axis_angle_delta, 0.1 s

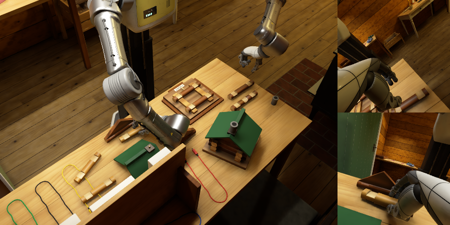R 347 -312 29, -36 -38 -85, -93 9 36, 19, tips 16 33 133, 25 68 135, 6 69 135, -11 45 63. L 491 254 158, 0 0 -100, 100 -5 0, 36, tips 14 -24 134, 26 -77 135, 7 -77 135, -11 -43 71. Base. Camera 1086 -797 1194, -48 43 -77, 67 74 0

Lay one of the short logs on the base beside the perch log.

right position: 0.0 0.3 3.4; rotation: 0.00 0.02 -1.00 3.2; gripper: 0.3; thumb: 0.4 3.3 -1.4; index: -0.3 -1.6 -0.6; middle: -0.1 -1.9 -0.9; ring: 0.0 0.0 -0.2
left gripper: 3.6; thumb: 0.0 0.0 0.0; index: 0.0 -0.1 0.1; middle: 0.0 0.0 0.0; ring: 0.0 0.0 0.0
base: 0.0 0.0 0.0
